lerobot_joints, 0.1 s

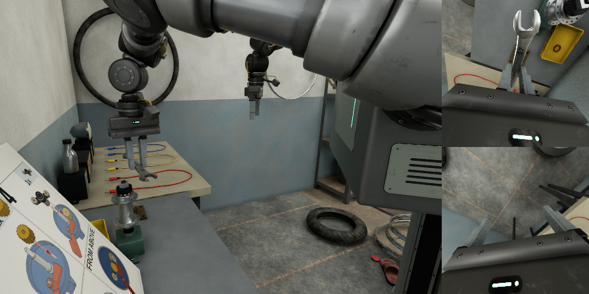R joints -19 125 14 117 -67 26 133, 396 -495 1008, 0 0 -100, 0 100 0, 110. L joints 111 0 -116 70 -72 29 120, 595 55 947, 0 0 -100, 64 77 0, 17. Torso joints 666. Camera 231 547 1146, 28 -92 -26, -96 -29 1
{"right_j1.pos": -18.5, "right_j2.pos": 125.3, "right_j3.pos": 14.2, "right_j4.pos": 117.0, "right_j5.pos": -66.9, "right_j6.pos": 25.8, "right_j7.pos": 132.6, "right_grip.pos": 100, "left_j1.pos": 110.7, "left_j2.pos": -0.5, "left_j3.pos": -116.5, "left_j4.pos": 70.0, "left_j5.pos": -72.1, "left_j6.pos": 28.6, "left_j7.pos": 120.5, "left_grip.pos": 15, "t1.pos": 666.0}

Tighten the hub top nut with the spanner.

{"right_j1.pos": -18.4, "right_j2.pos": 125.3, "right_j3.pos": 14.3, "right_j4.pos": 117.1, "right_j5.pos": -67.0, "right_j6.pos": 25.8, "right_j7.pos": 132.7, "right_grip.pos": 100, "left_j1.pos": 112.6, "left_j2.pos": 0.6, "left_j3.pos": -118.3, "left_j4.pos": 70.0, "left_j5.pos": -71.5, "left_j6.pos": 30.9, "left_j7.pos": 120.9, "left_grip.pos": 0, "t1.pos": 665.8}
